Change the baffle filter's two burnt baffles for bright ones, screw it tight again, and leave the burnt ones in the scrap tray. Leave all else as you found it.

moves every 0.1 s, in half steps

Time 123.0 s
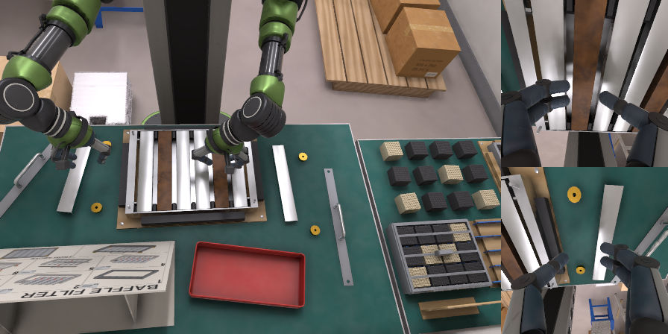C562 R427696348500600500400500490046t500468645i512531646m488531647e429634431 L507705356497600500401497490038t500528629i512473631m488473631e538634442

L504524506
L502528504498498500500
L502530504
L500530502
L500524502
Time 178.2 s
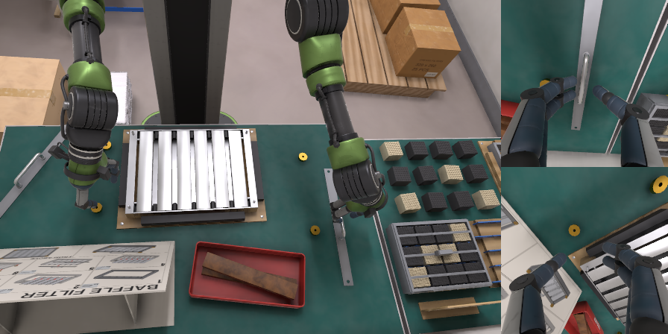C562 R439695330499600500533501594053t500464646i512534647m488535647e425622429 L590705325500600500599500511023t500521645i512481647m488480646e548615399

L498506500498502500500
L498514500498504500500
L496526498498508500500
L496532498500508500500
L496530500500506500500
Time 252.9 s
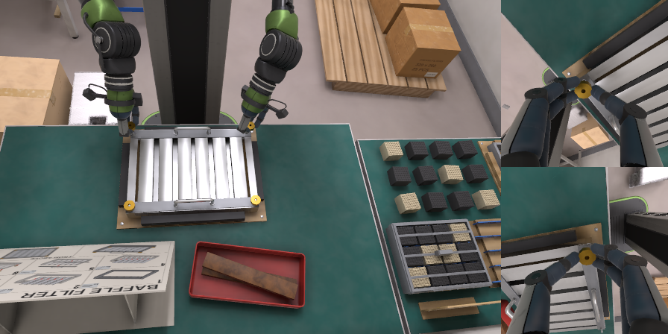C562 R448700377500600500499500600015t500485645i512517646m488517646e400611458 L526699384501600500443500417015t500517645i512485647m488485647e537610478

R502510498 L484512501
R500508500500500498500 L494510500
hold
L500504502
hold
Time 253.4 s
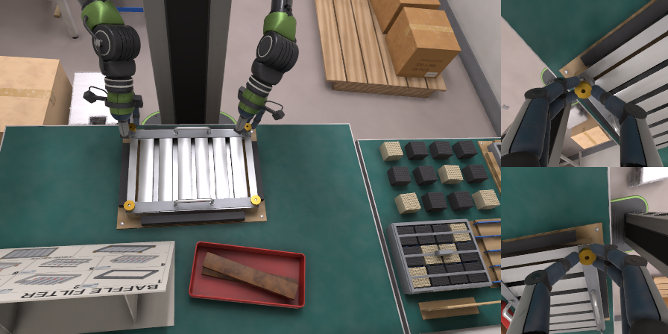C562 R448701376501600500498500600015t500485645i512517646m488517646e400611457 L525701385500600500443500418015t500517645i512485647m488485647e539610478

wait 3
R500500500
hold
hold
R502500500
R504502500500500502500 L502502500
R504506498 L504506502
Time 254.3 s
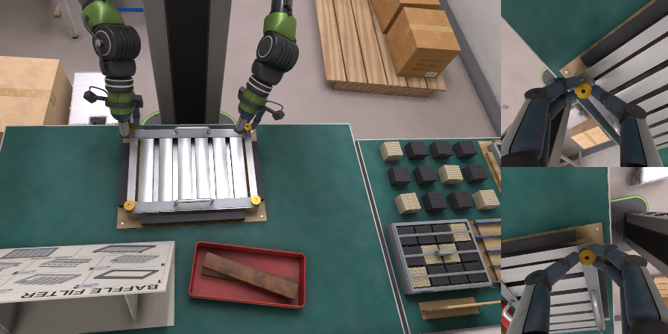C562 R448701377501600500499500600015t500485645i512517646m488517646e400611457 L525701385500600500443500418015t500517645i512485647m488485647e539610477

R506508498 L506508502
R504512498 L506512502
R504514500 L504514500
R502514500 L502514500
R502510500 L500510500
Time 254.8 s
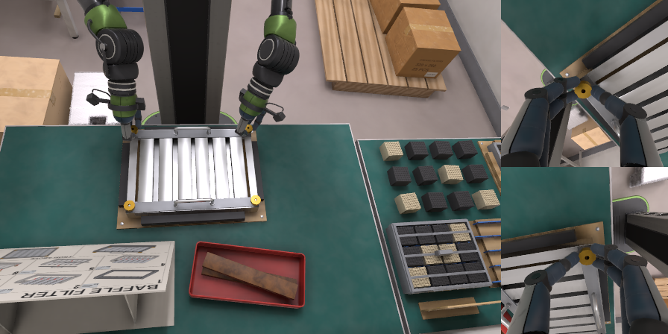C562 R449704376500600500498500600015t500485645i512517646m488517646e400612455 L526704385500600500443500418015t500517645i512485647m488485647e538610477

L500506500
hold
hold
hold
R500504500t500512495i500489496m500489496 L500502500t500488496i500512495m500511495
R500506500500504500500t500513495i500488496m500488496 L500506502502506500500t500487495m500512495
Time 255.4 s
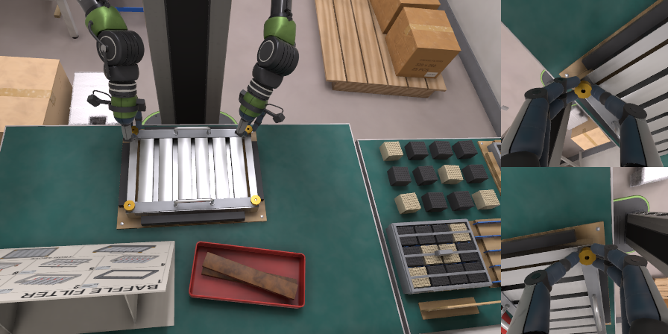C562 R449705376500600500498500600015t500485645i512517646m488517646e400612455 L526705385500600500443500418015t500517645i512485646m488485646e538611477

R498506500500530500500 L500506502502532500500i500513495
R498504500500562500500m500489496 L498504502500564500500i500512495
R498504500500598500500 L498504502500598500500
R496504500500622502500 L498502502500622500500
R496502502500638502500 L498502502500636502500
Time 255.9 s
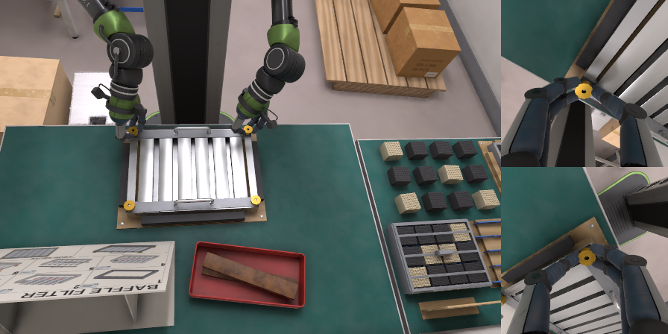C562 R448705376501600501533499594014t500485645i512517646m488516646e400614448 L526705385501600500417501444014t500517645i512486646m488486646e533613471

R498502502500644502500 L498502502502644502500
R498502502500646502500 L498502502502646502500
R498502502502646502500 L498502502502646502500
R498502502502644502500 L498502502504644502500
R500502504502644502500 L498502502504644500500
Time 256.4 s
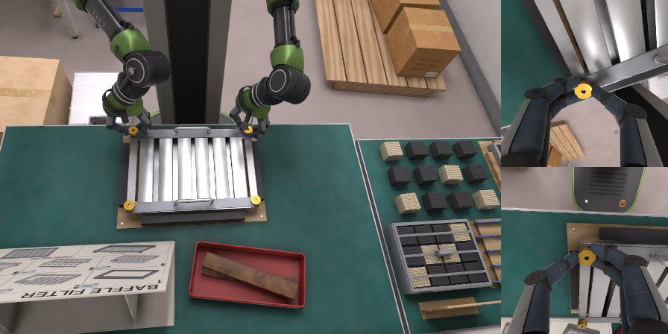C562 R448705377501600500599499513014t500485645i512517646m488516646e410619440 L525705385501600498412502547014t500517644i512486646m488486646e535618458

R500502504502644500500 L500502502502644500500
R500502504500644498500 L500502504500644500500
R500502504498644494500 L500502504496644498500
R502502504496646494500 L500502504492646498500
R502502502500648496500 L500502504496646498500
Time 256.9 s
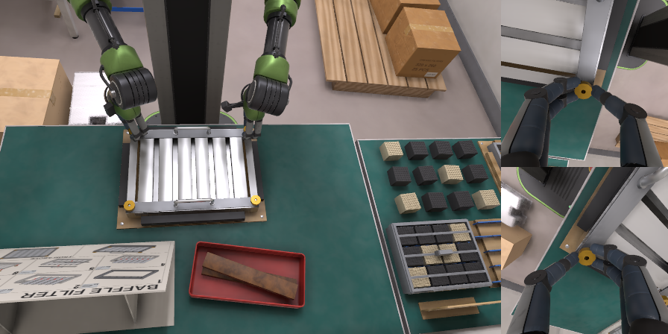C562 R448705378503600496565495424014t500485645i512516646m488516646e418620437 L526705385499600495493505600014t500517645i512486646m488486646e540620451

R502502500506648498500 L500500502500648496500
R504502500510646499500 L500500502506646494500
R504502498510644501500 L498502500508646492500
R502502498508644498500 L498502500506646492500
R502502498504646498500 L500502502504646494500
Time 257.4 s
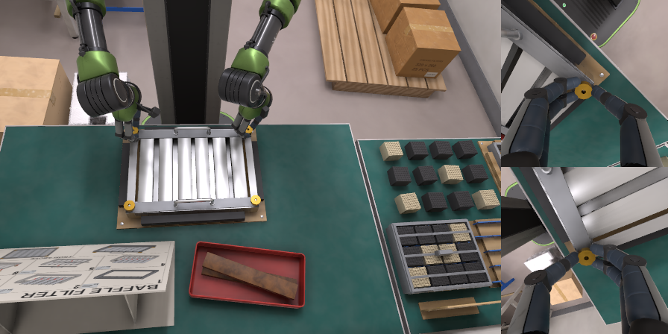C562 R449705378500600499470499405014t500485645i512516646m488516646e422620440 L526705385499600499581502559014t500517645i512486646m488486646e545620450

R502502498502646498500 L500500502502646498500
R502502498500646498500 L500500502500646498500
R502502498500646498500 L500500502500646498500
R502502496500646498500 L500502502498646498500
R500502496500646498500 L500502500498646500500
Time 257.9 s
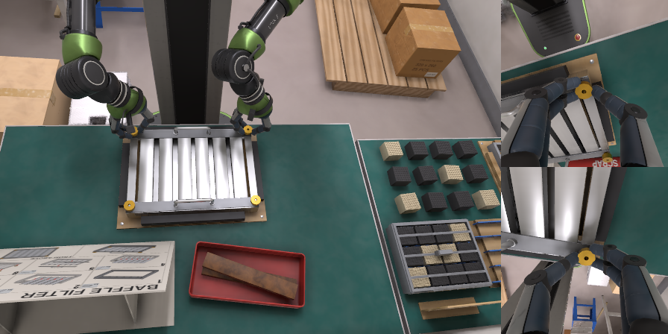C562 R449705378499600500403499475014t500485645i512516646m488516645e423617452 L526705385499600501593501463014t500518645i512486646m488486646e554617458

R500500496500644498500 L500500500498644500500
R500500496498634498500 L500500502498632500500
R500502498498616498500t500511496i500492498m500493498 L498500502498616500500t500489496i500508497m500508497
R500502498496588498500t500504499i500497499m500497499 L498500500496590500500t500496499i500503499m500503499
R500500498496562498500t500499500i500501500m500501500 L500500500496564500500t500501500i500499500m500499500
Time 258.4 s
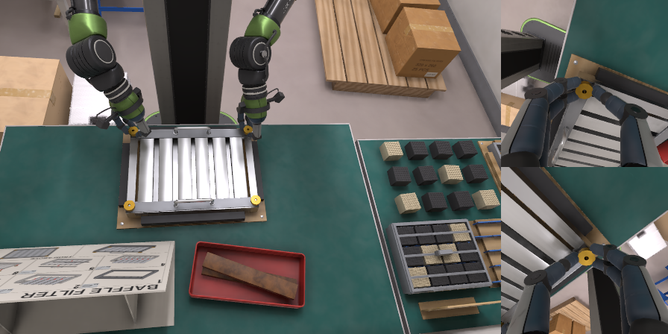C562 R449705377499600501416499554014t500485645i512516646m488516646e417612462 L526705385500600502537502407015t500518645i512486646m488486646e557612469

R500502498498536500500t500498500i500502500m500502500 L500500500496536500500t500502500i500498500m500497500
R500502500498518500500t500496500i500503500m500503500 L500500500498518500500t500503500i500497500m500496500
Rt500496500i500504500m500504500 Lt500503500i500496500m500495500
Rt500489500i500510500m500510500 Lt500509500i500489500m500489500
Rt500491500i500510500m500508500 Lt500507500i500490501m500491501
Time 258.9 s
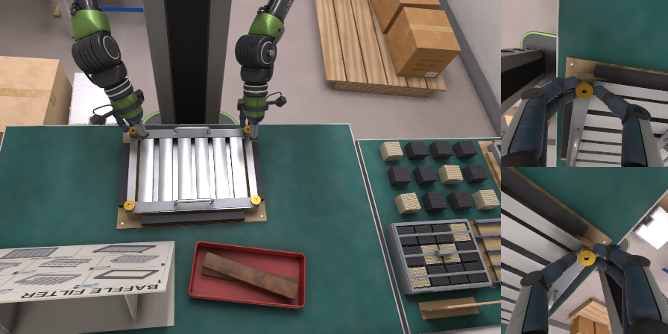C562 R449706377500600500429500570026t500478645i512522646m488522646e414611463 L526705385500600500516500401026t500523645i512481646m488480646e555611472

Ri500506500m500505500 Lt500505500m500493501
Ri500501500
R498498500500484500500 L500500500500484500500
R498496500500454500500 L500498500500452500500i500499500m500499500
R498494500500418500500 L500494498500418500500
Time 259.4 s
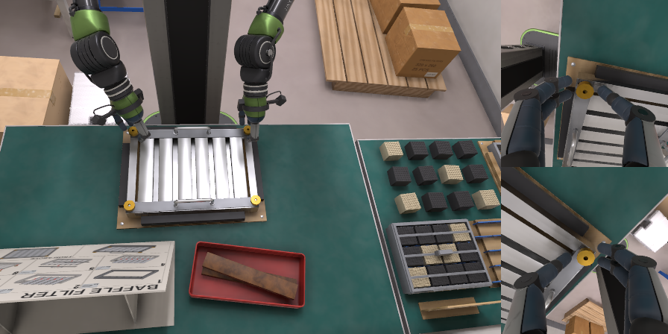C562 R449705377499600500423500564038t500472645i512527646m488527646e415612463 L526705385500600501524501403038t500528645i512474647m488474647e556611471

R500492500500388500500 L500494498500388500500
R502494500500368498500 L500494496500368500500
R502494498500358498500 L500496498500358498500
R502498500502354498500 L500496500500354498500
R500498502502354498500 L500498502500354498500
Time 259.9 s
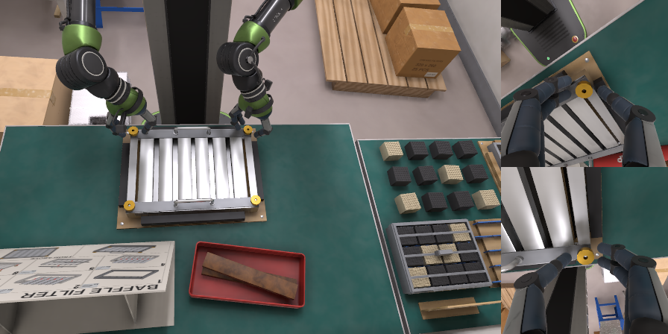C562 R449704377499600498402499482038t500472645i512527646m488527646e423616454 L526704385498600500590502457038t500528645i512473647m488473647e555616459

R498498502502354498500 L500498502502354498500
R498498504504354500500 L500498502502354498500
R498500504502354502500 L500498504502356500500
R498500504498356502500 L500498504500356502500
R498500504494356502500 L500498504496356506500
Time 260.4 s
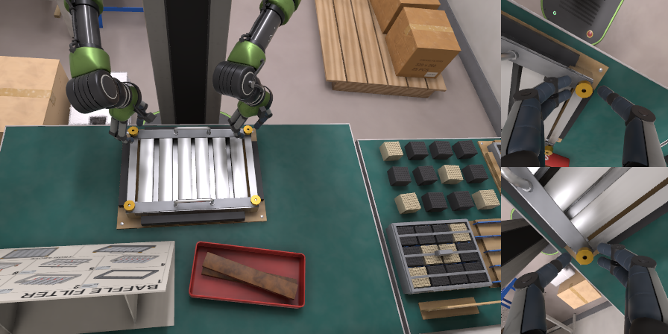C562 R449704377501600498464498407038t500472645i512527646m488527646e422620441 L526704385499600498584502554038t500528645i512473647m488473647e546620451

R498498504490356501500 L500498504494354508500
R498498504490354501500 L498498504496354508500
R498498502496352504500 L498498504502352504500
R498498502502352508500 L498498502508354502500
R500498500507354510500 L498498500512354503500
